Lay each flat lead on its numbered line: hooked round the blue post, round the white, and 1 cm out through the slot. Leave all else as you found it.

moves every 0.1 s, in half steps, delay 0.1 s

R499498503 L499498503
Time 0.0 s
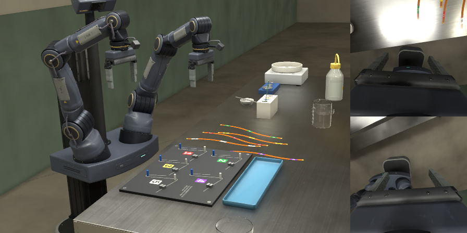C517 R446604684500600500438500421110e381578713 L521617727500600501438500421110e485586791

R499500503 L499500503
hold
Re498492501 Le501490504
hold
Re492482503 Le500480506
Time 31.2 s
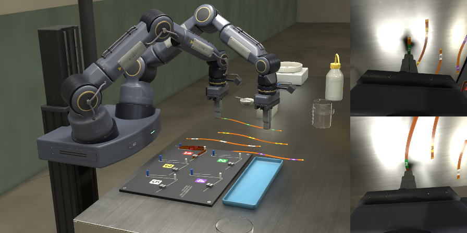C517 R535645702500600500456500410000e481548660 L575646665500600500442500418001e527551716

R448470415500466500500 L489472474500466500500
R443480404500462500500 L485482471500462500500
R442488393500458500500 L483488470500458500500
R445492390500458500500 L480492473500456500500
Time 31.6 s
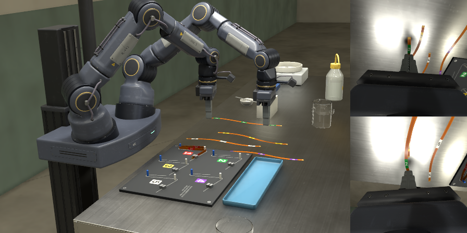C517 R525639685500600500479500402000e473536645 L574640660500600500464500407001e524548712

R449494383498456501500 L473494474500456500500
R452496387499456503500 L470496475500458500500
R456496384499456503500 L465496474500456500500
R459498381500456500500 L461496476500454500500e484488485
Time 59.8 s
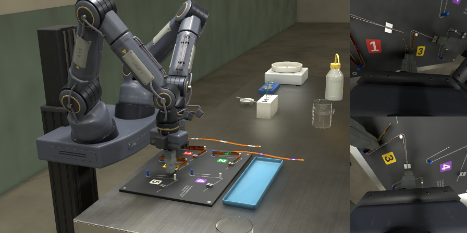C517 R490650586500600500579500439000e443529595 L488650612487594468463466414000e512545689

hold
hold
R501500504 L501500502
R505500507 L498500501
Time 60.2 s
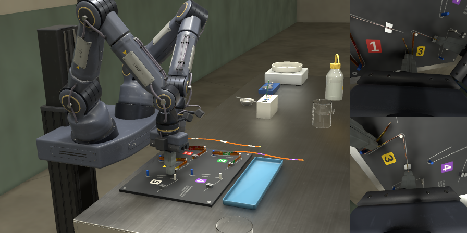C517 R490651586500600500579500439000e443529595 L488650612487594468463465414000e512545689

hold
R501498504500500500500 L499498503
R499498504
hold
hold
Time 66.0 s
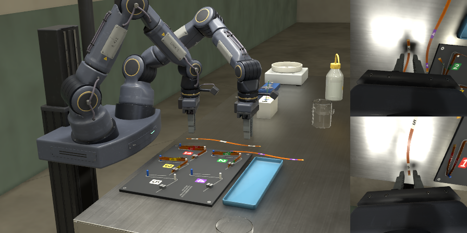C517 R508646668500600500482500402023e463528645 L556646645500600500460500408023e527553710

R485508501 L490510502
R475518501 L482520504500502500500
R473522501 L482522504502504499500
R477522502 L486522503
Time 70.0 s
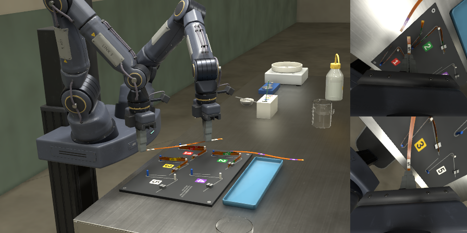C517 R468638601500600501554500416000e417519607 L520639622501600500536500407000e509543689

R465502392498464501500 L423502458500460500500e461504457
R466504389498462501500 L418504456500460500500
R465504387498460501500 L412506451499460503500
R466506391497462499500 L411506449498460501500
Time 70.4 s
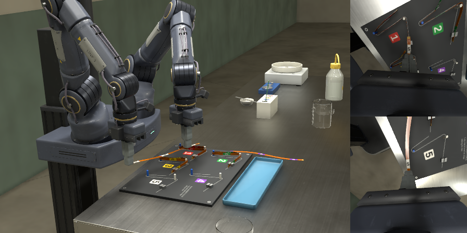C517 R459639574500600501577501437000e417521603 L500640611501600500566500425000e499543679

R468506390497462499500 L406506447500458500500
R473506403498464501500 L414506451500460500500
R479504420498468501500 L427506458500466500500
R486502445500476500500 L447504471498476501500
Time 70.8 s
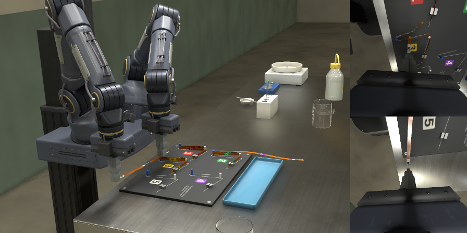C517 R452640551500600500592500460000e422524595 L481642599500600500585500448000e486546668

R490502467498486501500 L466502483498486501500
R496500484 L485500493
hold
hold
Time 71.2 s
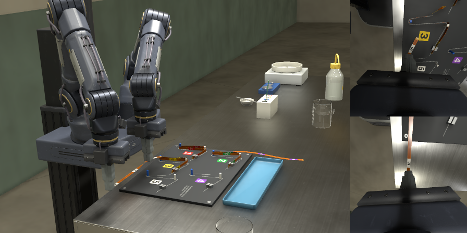C517 R450641542499600500596500472000e424527591 L473643594500600500591500459000e480548663

hold
hold
R499500503 L499500504504500499500
R499508503499498498500 L499516504516500492500
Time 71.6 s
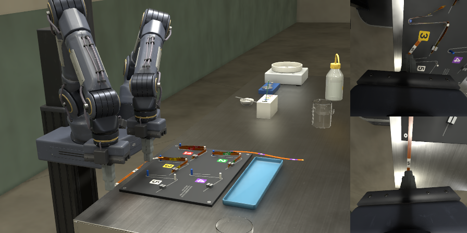C517 R450641542499600500596500472000e424527591 L473643593500600500591500459000e480548663

R501518504499496498500e516508490 L501534504529500485500
R510522498500490500500 L503536501531502485500
R523518494500484500500 L508528499526506489500
R541508489498478501500 L512514498520518491500
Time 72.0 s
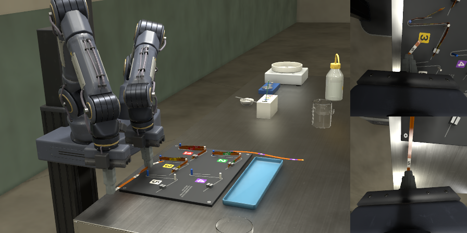C517 R452645542500600500597500476000e426528589 L473648593508598516591500459000e474558655

R552502485498472501500 L514504497514530491500
R564496487500468500500 L515500495506542493500
R573490490500466500500 L514498493503552497500e502504499
R584484497500466500500 L512498491502554499500
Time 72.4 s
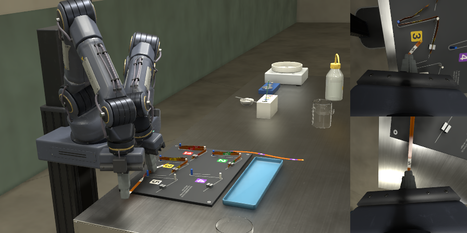C517 R463646539500600500600500495000e432532586 L477650592518595524580500440000e470565651

R592480507500468500500 L509498490500552500500
R596478518499466498500 L507498489497554499500
R593478528499466498500 L505498490495554498500
R589482540498466501500 L505498490490556497500
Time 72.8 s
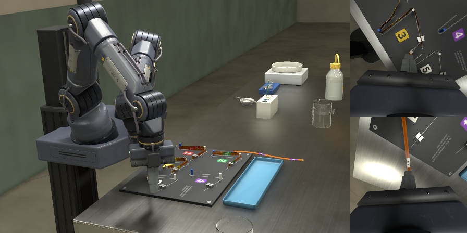C517 R482642540500600500598500521000e439535585 L479650589527595515550500413000e471563652

R584488548498468501500 L504496488488556496500
R579492558499468498500 L502496489486556497500
R574494569501466497500e538504516 L502496489484552497500
R564494577500466500500 L500496494482540498500
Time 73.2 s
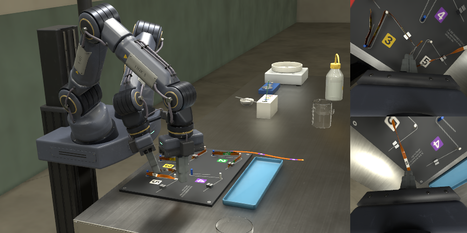C517 R501640550500600500589500545000e447537586 L480650586532595495509492401000e473555656

R552496579500466500500 L501498497481524501500
R539500571499466498500 L502498499482512504500e520482518
R528506560499466498500 L503498501485508505500
R520512542500472500500 L503498501486504507500
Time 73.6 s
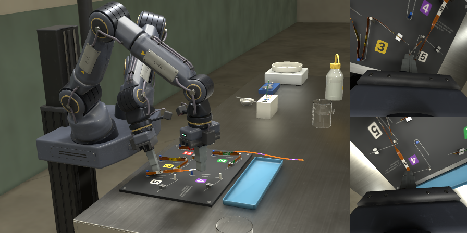C517 R512639564500600500577500564000e453536591 L480650585529593477489480403000e477549661

R513520525500480500500 L503498501486502509500
R508530510500488500500 L503498503490502512500
R504536501 L503498503493500515500
R500530489499504498500 L503498501497500516500
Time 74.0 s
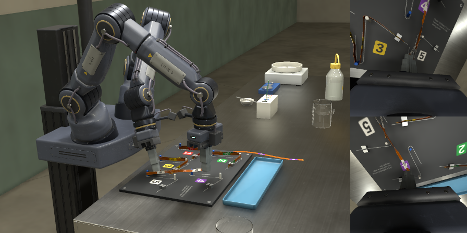C517 R516644572500600500563501578000e456538591 L480650585520592466486468406000e481547665

R494522479499512498500 L503498501500500513500
R486510469499528498500 L503500501500502513500
R483502464499542498500 L504500501500504513500
R475498462500548500500 L504498499500508511500
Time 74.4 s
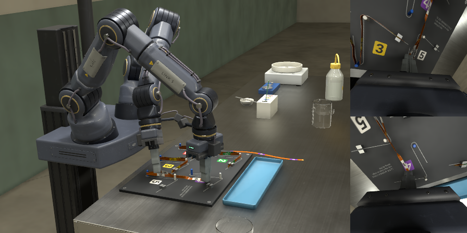C517 R515650567500600500570500571000e458541589 L480650585510593465488466407000e488548667

R472496463500552500500 L504498499502512510500
R466494466500556500500 L504500499502516510500
R459494468500558500500 L504500499502518510500
R452492473500562500500 L503498497503520508500
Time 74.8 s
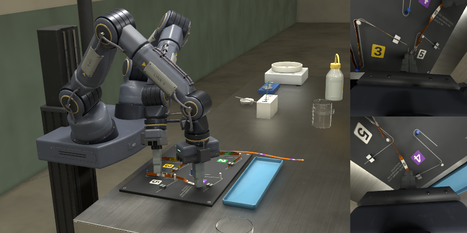C517 R509649559500600500592500539000e456540588 L480650584498594465482466408000e497552668

R446490479498564501500e485482512 L503498497501522504500
R442490487498568501500e485478516 L504498499501520502500
R440492494500570500500e480478514 L504498501500516500500
R437494504500568500500e478478515 L504498499500510500500
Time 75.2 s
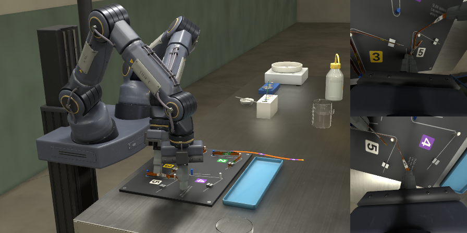C517 R498648554500600500600500491000e451536590 L480650584489594468469466411000e504557669

R440494511500564500500e479478518 L504498499500504500500
R445494518500554500500 L504498501500502500500
R455496523498536501500
R470498517498520501500
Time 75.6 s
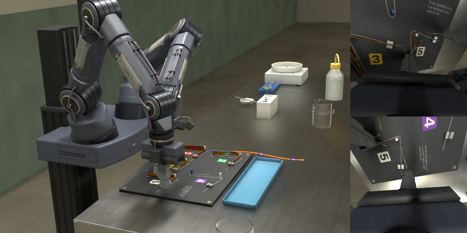C517 R485647555501600500584499446000e446531593 L480650583486594468464465413000e505559669

R486498509
hold
hold
R498498501
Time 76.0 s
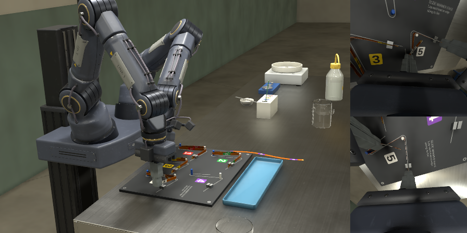C517 R481647557501600499579499439000e444530595 L480651583486594468464465413000e506559669

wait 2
R497500499
R499500496
R499504496
R497508497
R497510497
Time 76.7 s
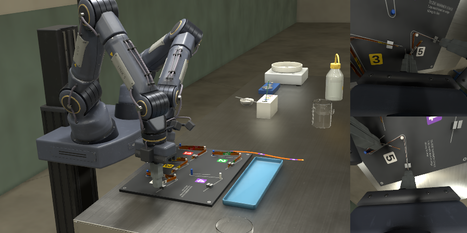C517 R481647557501600500579499439000e444530594 L480650583486594468464465413000e506559669

R497510499
R497508499
R496506499
R497504499
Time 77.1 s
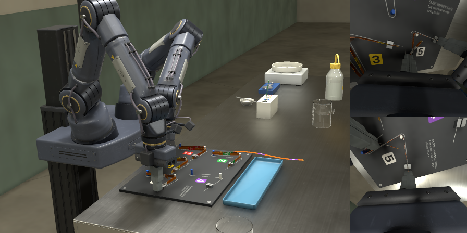C517 R481650557501600500579499439000e446531593 L480650583486594468464465413000e506559669

hold
R501498504 L501498502
R503498508 L499498503
R503498508
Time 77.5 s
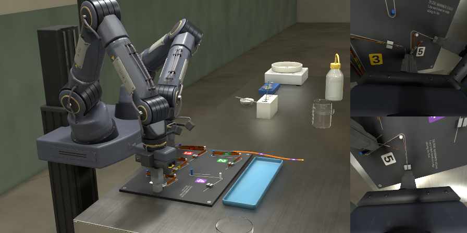C517 R481651557501600500579499439000e446531593 L480651583486594468464465413000e506559669

hold
hold
L499498503
hold
hold
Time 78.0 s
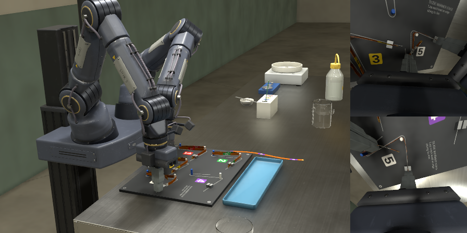C517 R482651558500600499579499439000e446531594 L480650583487594468464466413000e505559669

R501498504 L499498504
R502498506
hold
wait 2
L499498504498486494500
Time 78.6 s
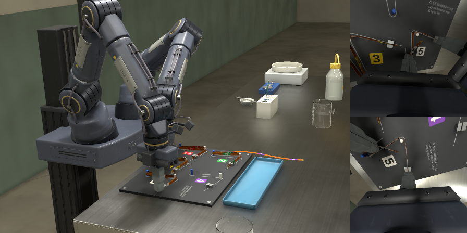C517 R482651558500600499579499439000e447531594 L480650584487594468464466413000e505559669

L500496506497470491500
L500494506498460490500e448462491
L500496506499456492500
L501498508498454494500
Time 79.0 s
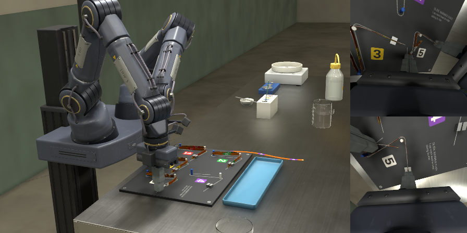C517 R482651558500600499579499439000e447531594 L480650584496594466476466409000e498552668

L501498508499454498500
L499500509499454504500
L498500507499454509500
L500500506497462510500
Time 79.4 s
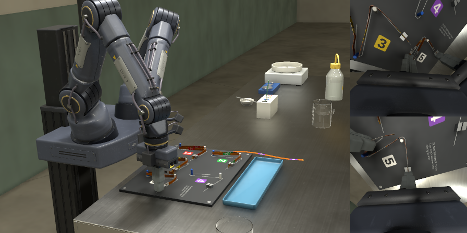C517 R482651558500600499579499439000e447531594 L480650585511594467512466407000e486547666

L500500506498474507500
L499498504499486504500
hold
hold
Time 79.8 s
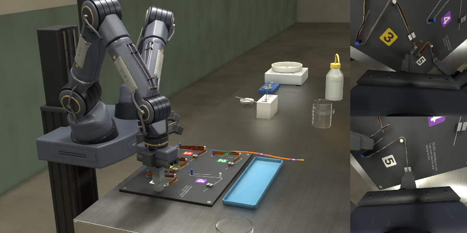C517 R482651558500600499579499439000e447531594 L480650586512594468533466412000e483546666

R499498503500500500510 L499498503499500498510
L499498503499500498508
hold
hold
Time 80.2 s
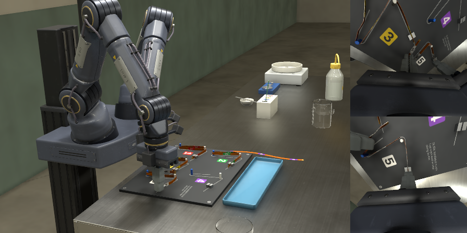C517 R482651558500600500579500439000e447531594 L480650586513594468533466412008e482546665

L499500503
hold
hold
hold
R501480504500502500500 L499484509
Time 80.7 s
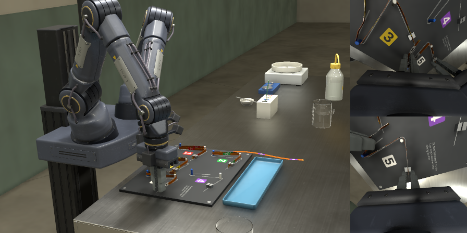C517 R482651558500600500579500439010e447531594 L480650586513594468533466412006e482546665

R505464507 L500468517
R512460515500506500500 L508462529498504501500
R522464524500510500500 L522468537501508502500e535478538
R532472529500514500500 L536474540503512501500e547484540
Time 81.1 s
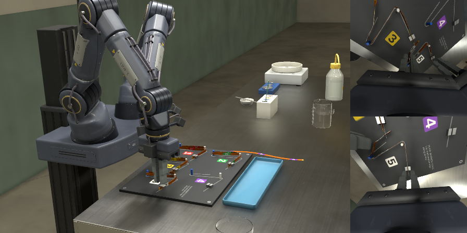C517 R484644560500600499577500436010e444529596 L481644590512594468531466412006e483542670

R539478531500518500500 L544480544504514501503e550488543
R550482539500524500500 L560484559507518502500e564492553
R560488546500528500504 L574488575511522502509e576496564
R565492549500530500500 L586494584514522503500e578504567
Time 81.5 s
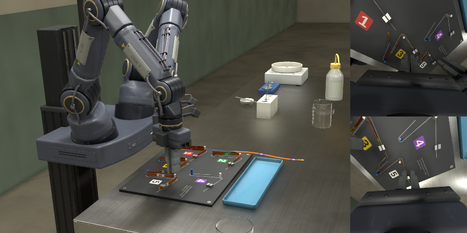C517 R494640567500600499567500425010e447527601 L493640601507595471521470407006e495539680

R563496551500532500508 L593498585518524502510e573510567
R556498550500530500500 L595498580520524501500
R553498553502532499510 L602498580520524501503
R551500558500532500500 L602498576519524499500
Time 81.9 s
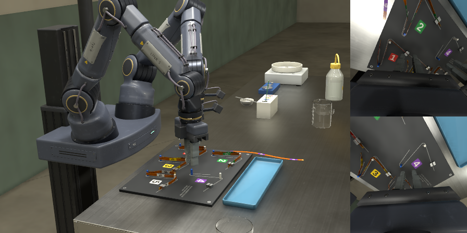C517 R507640578500600500547500412020e456529608 L513640619501598483504483402024e510540694

R552500566500532500500 L606500574518526498500
R552498577500532500500 L606500568516526498500
R554498584499534498500e536510559 L609500565516526496500e538530529
R556498590499534498500e537514565 L611498564512528498500
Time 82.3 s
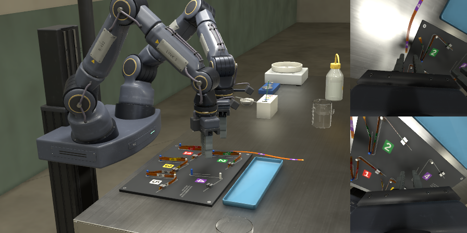C517 R519640593499600500524500403020e463530617 L536640634499600495485495401024e519544704

R558500589500534500500e538520563 L607498561506528498500
R562504593502536499500e542526561 L607502561503528497500
R565510596502538499500 L608504563501528497500
R568518592500536500500 L604506562502526499500
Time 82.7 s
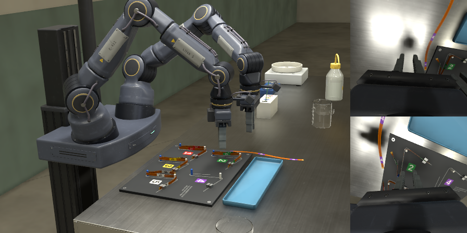C517 R532641613500600500497500400020e472534631 L561640648500600500464500407024e526551712

R568522586500534500500 L596506559502526499500
R554520567499526498500 L573506548499522498500
R539514548501518497500 L549504535499516498500
R520506527502510499500 L524500519
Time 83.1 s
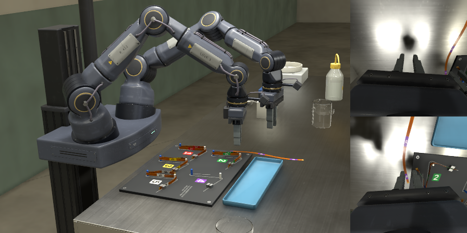C517 R545645629499600499476499403020e481543644 L578642659500600500450500414024e532558717

R507502508500504500500 L509498507
R502498499499502498500
R500498500
L497498499500502500500
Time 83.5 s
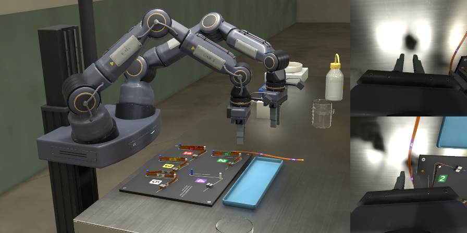C517 R548646632500600500471499404020e482546646 L582642662500600500447500415024e533559718

hold
hold
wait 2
R495500498
R494500496 L497498497
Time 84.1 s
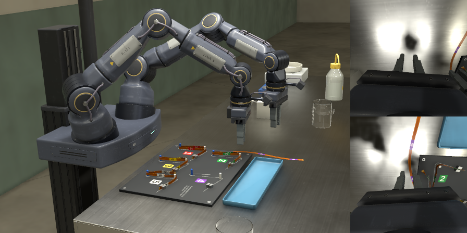C517 R548646632500600500471500404020e482546646 L582642662500600500446500416024e533559718

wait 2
R497498499
hold
R499504498500502500500
R503522497500506500500
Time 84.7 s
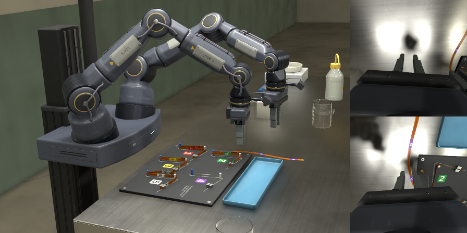C517 R548646632500600500471500404020e482546645 L582642661500600500446500416024e533559718

R505534496500506500500
R501530497
R494518500 L496498499
R487508505 L496498499
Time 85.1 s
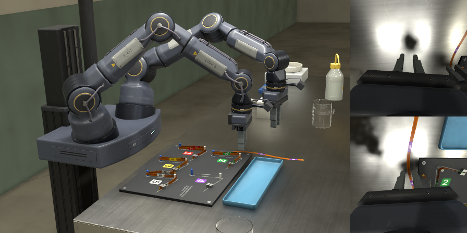C517 R549652631500600500468500405020e485549645 L582642661500600500446500416024e533559718

R482502509
R476498511
R473498512
R469498515
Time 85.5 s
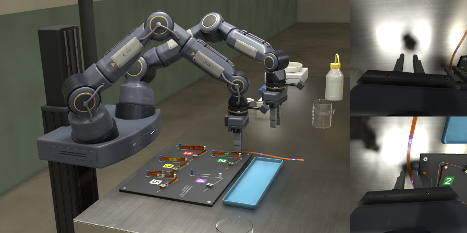C517 R546653633500600500468500405020e484547646 L582642661500600500446500416024e533559718

R468498516e486486514
R465500515500498500500e484486514
R465500515e485486512
R466498517e486486509
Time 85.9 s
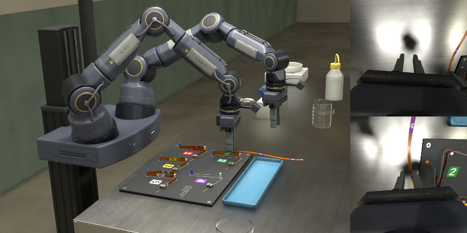C517 R539653636500600500469500405020e480544649 L582642661500600500446500416024e533559718

R469498515e488488507
R480498509e493494505
R491498503e498498501
Re502502499
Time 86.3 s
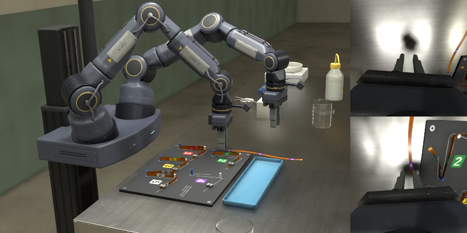C517 R534653639500600500469500405020e477541651 L582642661500600500446500416024e533559718

R496500499
hold
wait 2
R493498498
R489498498500498500480
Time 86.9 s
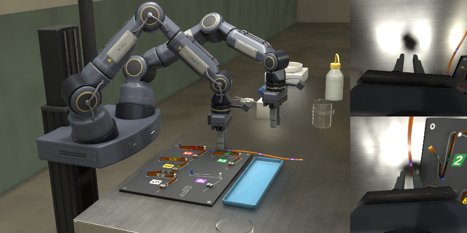C517 R533653639500600500469500405020e477541651 L582642661500600500446500416024e533559718

hold
hold
hold
hold
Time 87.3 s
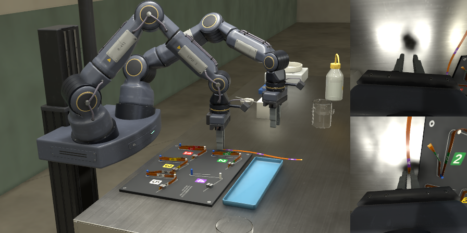C517 R532653639500600500470500405002e476540651 L582642661500600500446500416024e533559718

hold
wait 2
R490498519500506500500 L492502484
R480496537500510500500 L483504466499502498500
R477496547500510500500 L473506444
